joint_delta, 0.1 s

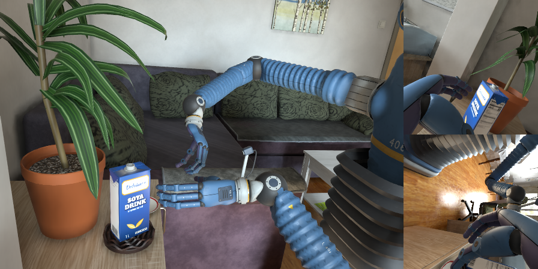R joints 108 63 -112 110 128 -44 -111, 698 -255 114, 50 26 -83, -56 83 -7, 45, tips 15 12 144, 23 72 142, 6 72 142, -11 73 138. L joints 38 23 -44 122 -20 -64 124, 746 -16 180, 68 -68 -27, -73 -67 -14, 116, tips 14 35 135, 23 -111 142, 6 -111 142, -11 -112 138. Torso joints 227. Camera 844 658 558, -20 -92 -33, -98 18 9

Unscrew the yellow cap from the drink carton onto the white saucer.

done
